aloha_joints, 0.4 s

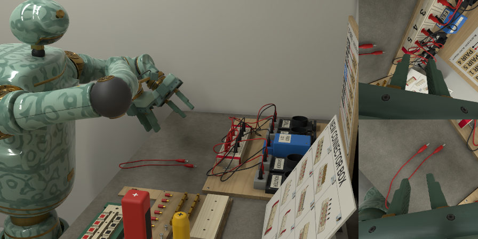R joints 114 16 -90 122 107 -97 -98, 424 27 136, 36 21 -91, 79 -59 18, 28. L joints 79 53 -62 137 72 -93 16, 519 145 150, 72 -30 -63, 68 12 72, 28. Torso joints 242. Base. Camera 654 -1228 625, -11 93 -34, 99 10 -3
[1.378, 0.918, -1.075, 2.388, 1.260, -1.615, 0.272, 0.25, 1.997, 0.284, -1.569, 2.124, 1.876, -1.696, -1.705, 0.25, 0.242, 0.000, 0.000, 0.000]

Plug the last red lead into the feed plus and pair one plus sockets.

[1.389, 0.971, -1.142, 2.400, 1.182, -1.577, -0.242, 0.25, 2.051, 0.197, -1.711, 2.047, 1.715, -1.746, -1.276, 0.25, 0.242, 0.000, 0.000, 0.000]
